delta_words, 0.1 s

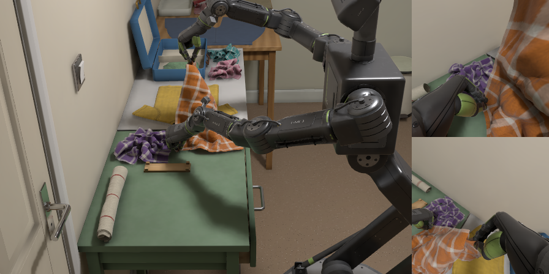R -84 759 1900, -1 100 0, -100 -1 4, 0, tips 14 35 123, 23 45 124, 6 46 125, -10 43 56, -22 42 51. L -133 1030 1742, -2 94 35, 97 9 -21, 0, tips 15 -39 126, 24 -49 125, 7 -52 127, -10 -40 66, -21 -39 59. Base. Camera 1828, -2 50 87, 100 3 0

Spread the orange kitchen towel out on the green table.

R right 0t507539478i494484491m497481487r500500500l500500500 L right 2 down 7 near 1 tipright 1t507452473i493521489m497522485r500500497l501500497 B500500500
